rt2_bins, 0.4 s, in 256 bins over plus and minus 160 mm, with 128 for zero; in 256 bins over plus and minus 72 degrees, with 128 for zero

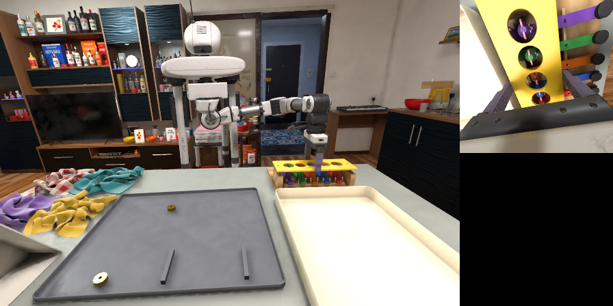R 672 325 102, 0 0 -100, -97 24 0, 99. Base. Camera 1324 -146 411, -92 21 -33, 23 97 -4

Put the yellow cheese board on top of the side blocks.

0 128 128 119 128 128 128 47 128 128 128
